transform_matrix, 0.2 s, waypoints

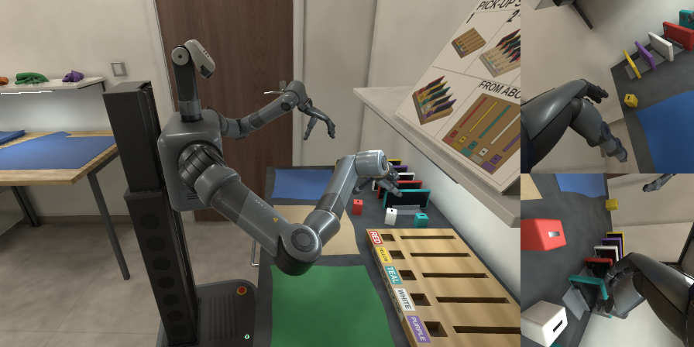R 687 -119 879, 70 -13 -70, 19 98 1, 34, tips 17 22 123, 26 72 125, 6 72 124, -13 40 67. L 549 258 952, 0 0 -100, -100 0 0, 96, tips 17 13 122, 29 -106 123, 6 -107 125, -18 -107 121. Base. Camera 140 -881 1379, 11 89 -45, 99 -15 -5
right matrix: -0.686 0.195 0.701 0.687 0.143 0.981 -0.133 -0.119 -0.713 0.009 -0.701 0.879; gripper: 0.034; thumb: 0.017 0.022 0.123; index: 0.026 0.072 0.125; middle: 0.006 0.072 0.124; ring: -0.013 0.040 0.067
left matrix: 0.001 -1.000 -0.001 0.549 -1.000 -0.001 0.000 0.258 0.000 0.001 -1.000 0.952; gripper: 0.096; thumb: 0.017 0.013 0.122; index: 0.029 -0.106 0.123; middle: 0.006 -0.107 0.125; ring: -0.018 -0.107 0.121
base: 0.000 0.000 0.000

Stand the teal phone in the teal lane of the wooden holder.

right matrix: -0.685 0.195 0.702 0.691 0.143 0.981 -0.133 -0.120 -0.714 0.009 -0.700 0.875; thumb: 0.017 0.022 0.124; middle: 0.006 0.072 0.125
